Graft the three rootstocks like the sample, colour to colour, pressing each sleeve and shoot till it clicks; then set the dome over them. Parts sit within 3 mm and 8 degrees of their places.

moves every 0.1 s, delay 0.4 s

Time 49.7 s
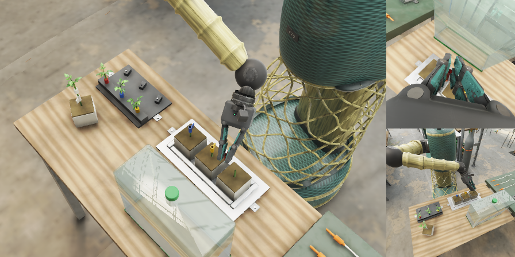C557 R520768405471567432408500539010e463683528

R500509499
R500507500
R500504500
hold
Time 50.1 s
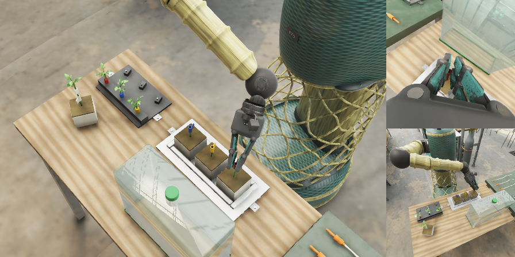C557 R525771400471567432408500539010e465685520

hold
hold
R500503500
R500506500
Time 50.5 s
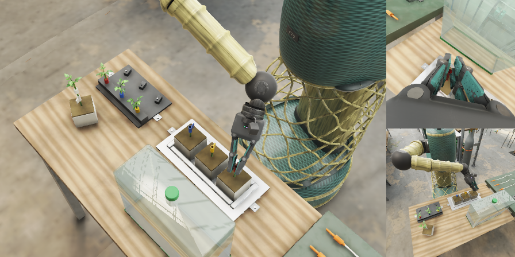C557 R525774400471567431408500539010e465688519

R500508500
R500507500
R500509500
R500511500
R500511500501500499500
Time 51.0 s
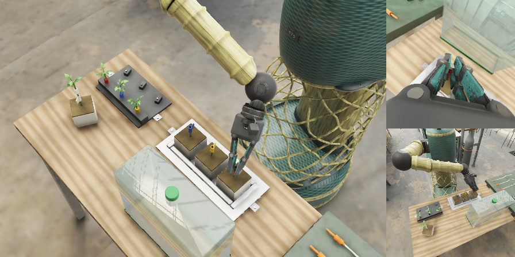C557 R525775400471567431408500539010e465689519

hold
hold
R500504500
R500499500
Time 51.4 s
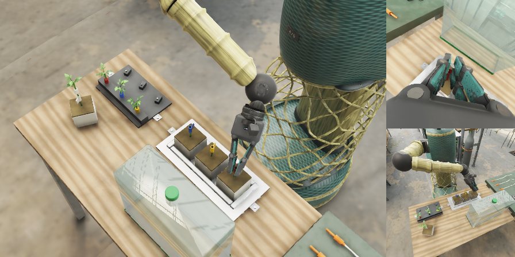C557 R525776400470566431408500539010e465690519

R500497500
hold
hold
R500498500500500500526
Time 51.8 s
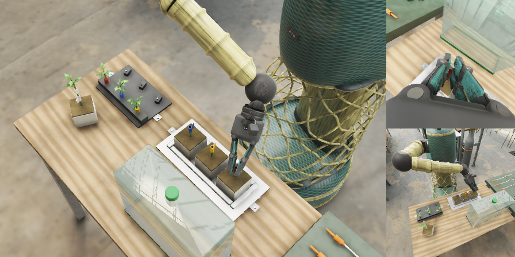C557 R525776400471566431408500539010e464690519

R500499500
hold
hold
hold
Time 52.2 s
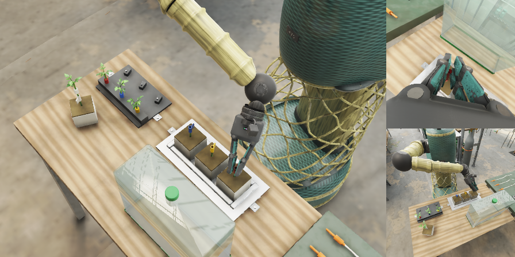C557 R525776400471567431408500539011e465689519

hold
hold
hold
R503493509
R505485520500501500500
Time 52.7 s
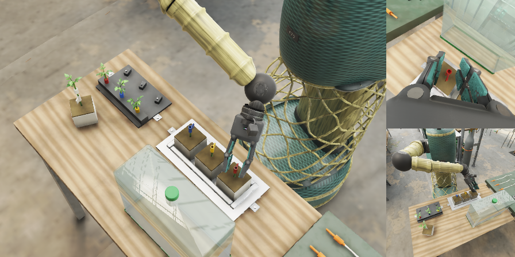C557 R525776400471567431408500539036e465689519

R500481534500502500500
R491484542500503500487
R481490546501503500500
R474496546501504499500
R469499545501504499500
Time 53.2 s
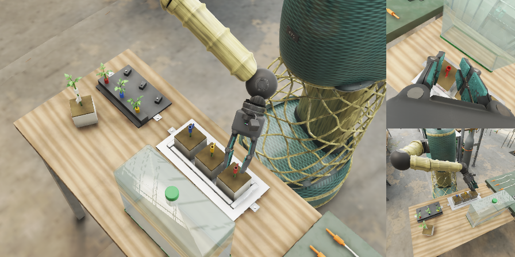C557 R526773404471567431408500539036e464687522

R467502543501505499500
R466504542501505499500
R466505541502505500500
R465505540502505500500
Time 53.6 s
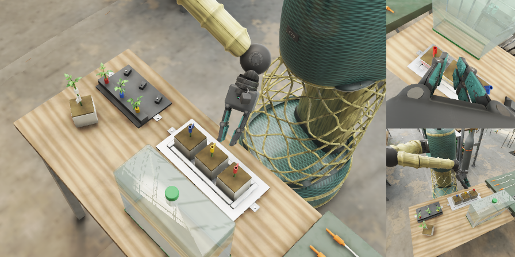C557 R519768423468567433410500543023e459682540

R465506539501505499500
R463507539501506499500
R463507539502506500500
R463507537502506500500
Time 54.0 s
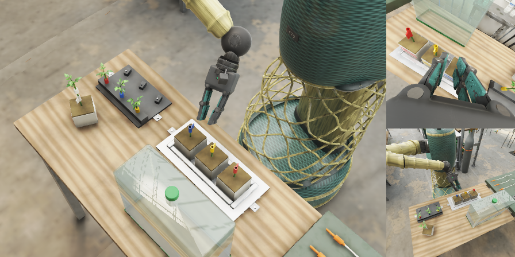C557 R505769442464568436413501549023e454683564

R463508537501506499500
R462509538501505499500
R462508537501505500500
R463508536501506500500
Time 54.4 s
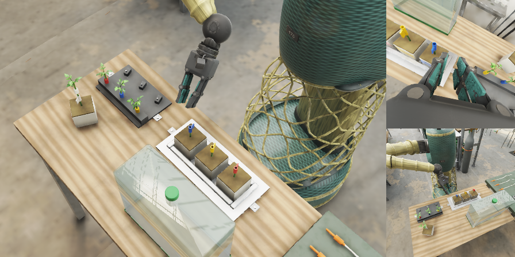C557 R489772459460570440417501556023e454686588

R462509535502506500500
R461510535502505500500
R461511535501505499500
R461511535501505499500
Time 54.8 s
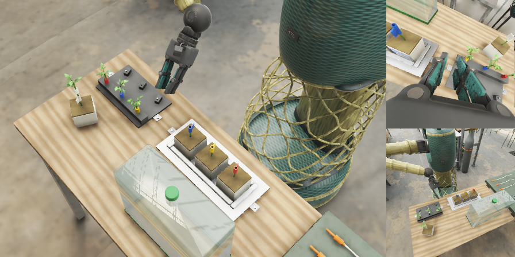C557 R472776475457571444422501562023e458691612

R460512534501504500500e517516538
R460513532501504500500
R461514530501504500500
R467513522501503500500
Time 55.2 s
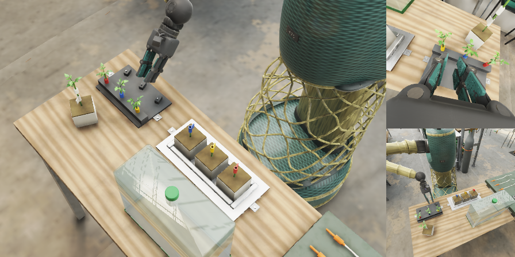C557 R456780490453572449427501568023e465695631

R475512514501502500500
R487507506
R496502502
hold
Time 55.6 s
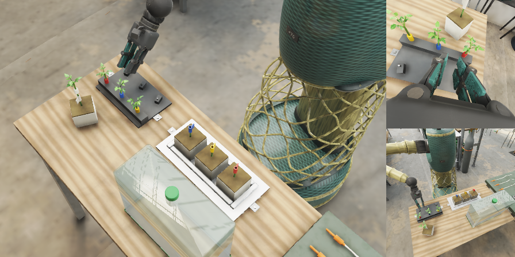C557 R439786505451573452431500572023e471702645

hold
hold
hold
R501499499
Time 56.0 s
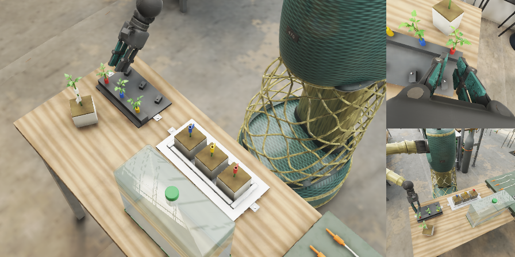C557 R432789509450573454432500573023e473703647

hold
hold
hold
R494509493
R488517487
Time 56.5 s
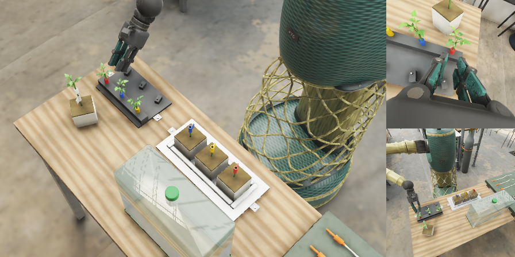C557 R432789509450573454432500573023e473703647

R486520486
R489516489
R493512492
R494509494
R497506496
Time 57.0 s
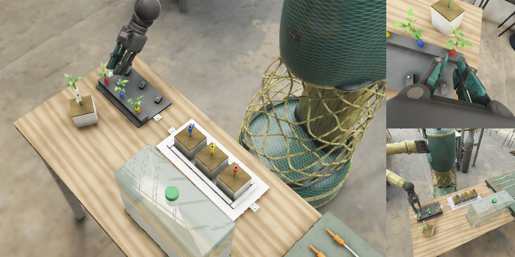C557 R429793506450573454432500573023e470703643

hold
R500499500499500500489
hold
R500499499500500500500
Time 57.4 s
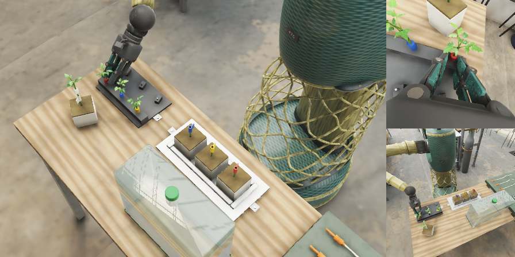C557 R425799502450573454432500573023e466705637

hold
hold
hold
R500493500
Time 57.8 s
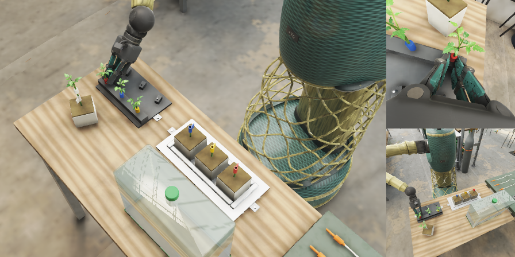C557 R425799502450573453432501573013e466705637

R500485500
R500479499
R502476500
R506474505
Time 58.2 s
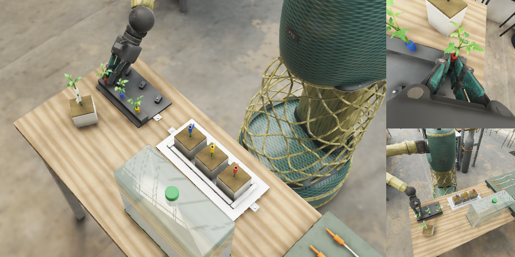C557 R425799502450573454432500573013e466705637

R513472509
R526473504500499500500
R537474494500498500500e505494505
R543478483501497500500
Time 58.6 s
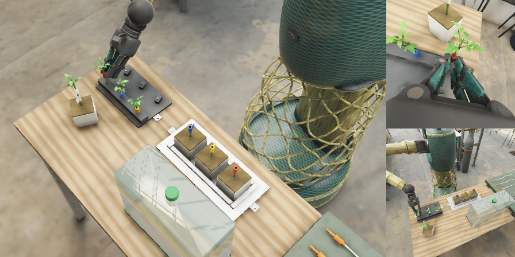C557 R425790502450573453432500573013e468701639

R545483475500496500500
R544487469500496500500
R543488467500495500500
R543489465500495500500
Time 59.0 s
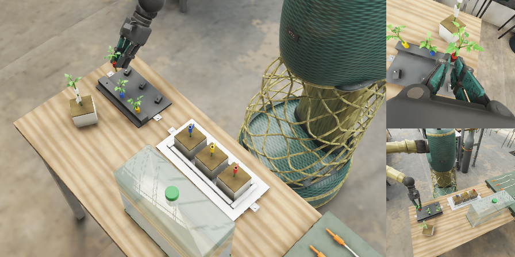C557 R437778503451573453431500572013e472698644

R542491464500495500500
R542492463500494500500
R541492463500494500500
R541493463500495499500
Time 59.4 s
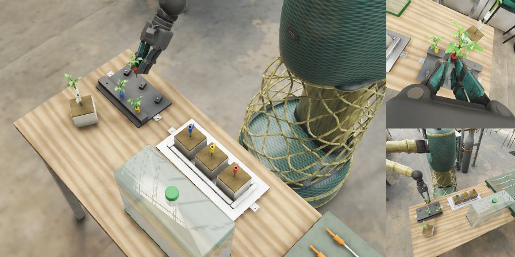C557 R456773490454573450426500567013e467691633

R540494462500495499500e490489447
R539494460500494500500
R539495461499494500500
R539495461499494500500
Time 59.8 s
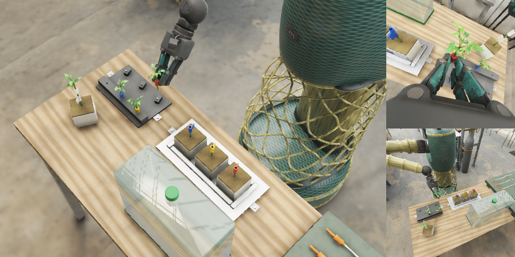C557 R474769474458573446421500562013e461683613

R539496460500494500500
R537496459500494500500
R537496459500495500500
R536497460500495500500
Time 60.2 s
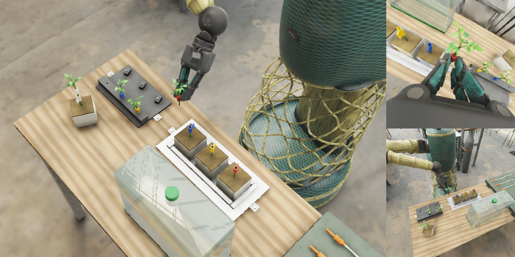C557 R490767457462573443417500555013e457678589

R536497458499495500500
R535499457499495499500
R534499456500495499500
R530500455500496500500
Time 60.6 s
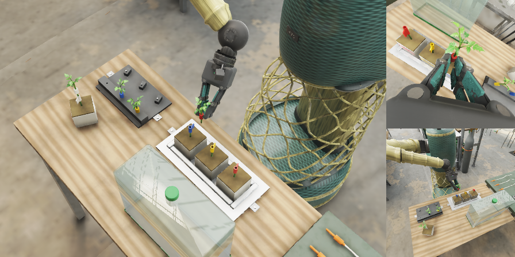C557 R507765439467573441413499549013e458673564

R527502456499496500500
R517504463499497500500
R507505473499498500500
R502503486
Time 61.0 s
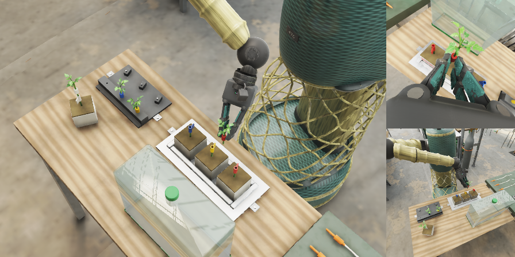C557 R521765421471574439410500543013e463672540

R500501496
hold
hold
hold
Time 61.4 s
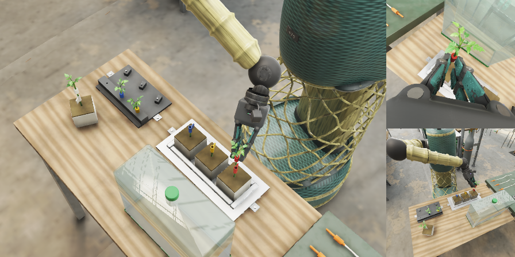C557 R528767406473573437408500539013e469674523

hold
R499500501
hold
hold
hold
